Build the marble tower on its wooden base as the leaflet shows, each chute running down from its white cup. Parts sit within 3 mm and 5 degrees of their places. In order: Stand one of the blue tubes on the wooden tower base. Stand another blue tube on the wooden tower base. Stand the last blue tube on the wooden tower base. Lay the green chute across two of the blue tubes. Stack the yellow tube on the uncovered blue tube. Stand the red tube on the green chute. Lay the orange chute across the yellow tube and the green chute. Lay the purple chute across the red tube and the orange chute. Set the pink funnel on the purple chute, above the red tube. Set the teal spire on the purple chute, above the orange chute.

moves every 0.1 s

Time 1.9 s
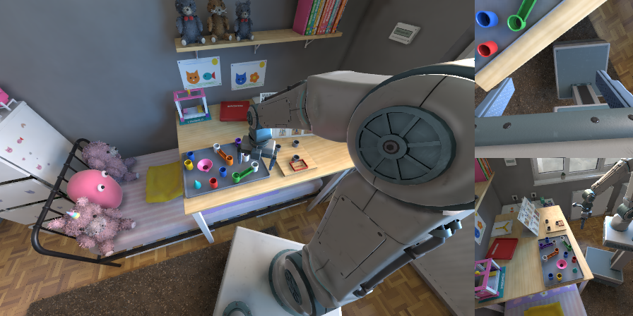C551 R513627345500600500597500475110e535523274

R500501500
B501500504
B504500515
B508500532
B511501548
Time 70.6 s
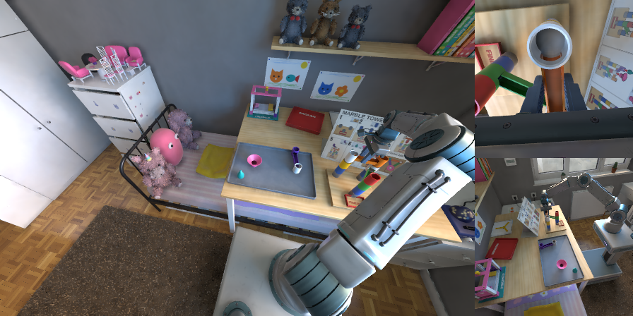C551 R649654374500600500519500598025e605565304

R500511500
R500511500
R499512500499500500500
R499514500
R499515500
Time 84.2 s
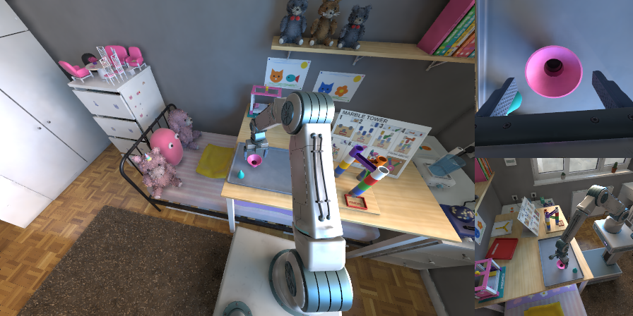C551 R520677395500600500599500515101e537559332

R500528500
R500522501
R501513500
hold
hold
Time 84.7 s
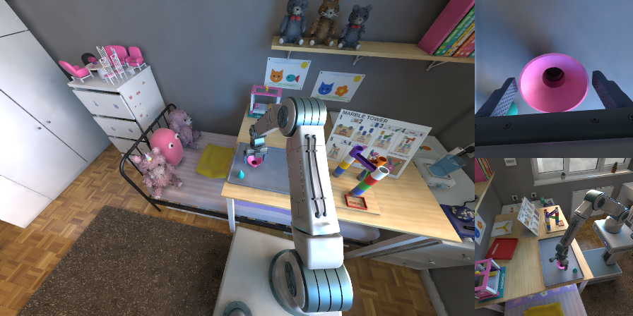C551 R520685395500600500599500515101e537565336

R500500500500500500478
hold
hold
hold
hold
hold
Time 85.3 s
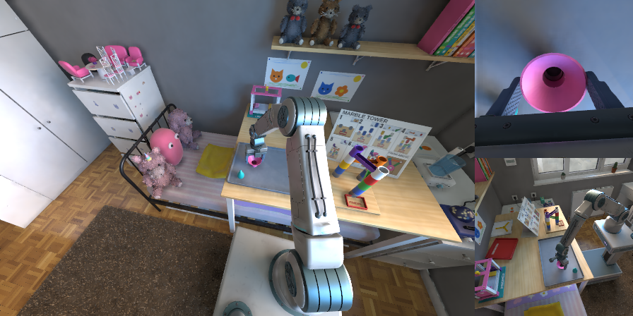C551 R520684395500600500599500515082e536565335

R504488499500500500496
R509475497500501500500
R522467493500504500500
R535468488499507500500
R544470487500509500500
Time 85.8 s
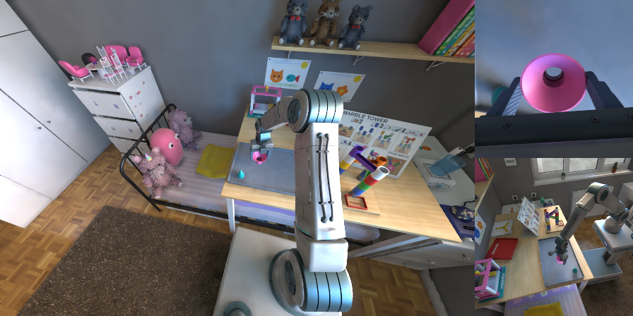C551 R528673392500600500600500510081e541556329

R547473485500509500500
R547476484500509500500
R548477485499509500500
R549478485499509500500
R548478485500510500500
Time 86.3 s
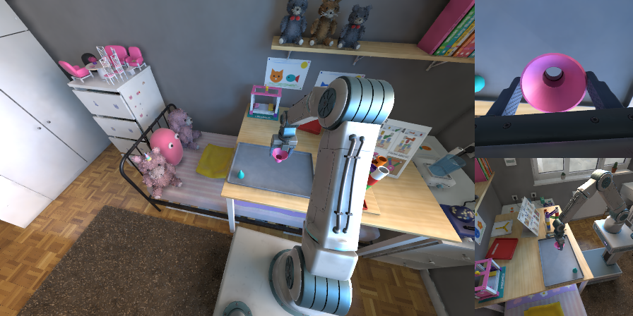C551 R553659385500600500600500493081e552545318

R548479484500510500500
R549478485500510500500
R549479485500509500500
R549479485500509500500
R548479484499509500500
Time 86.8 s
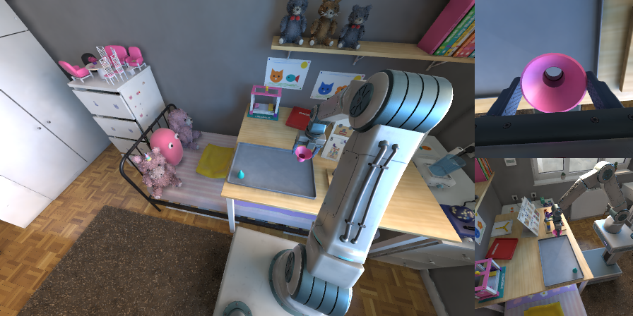C551 R578648377500600500597500477081e561539308

R549478485500510500500
R549478485500510500500
R548478485500510500500
R548478485500509500500
R548479485500509500500
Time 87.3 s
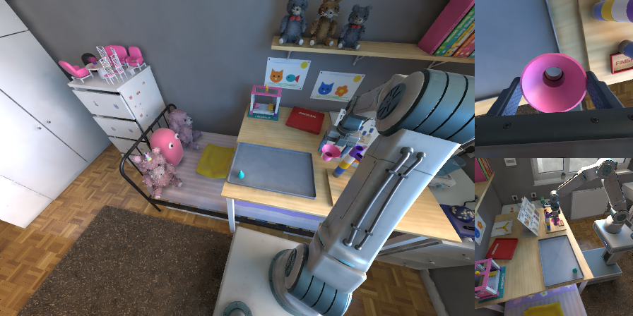C551 R603636370499600500592501460081e567537301

R549479484500509499500
R549479485500510499500
R549479485500510500500
R549480485500509500500
R548481485500509500500
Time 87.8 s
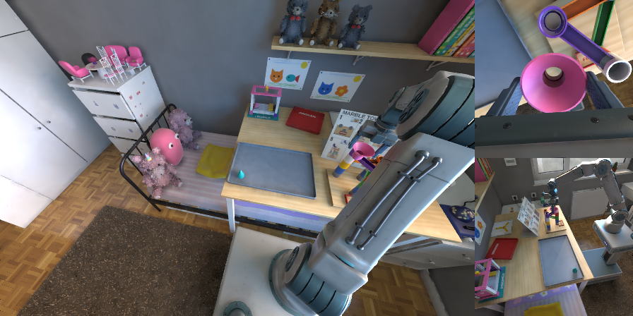C551 R629624362500600500584501445081e575538298

R545482486500509500500
R538487488499507500500
R528493491499504499500
R515499495500502499500
hold
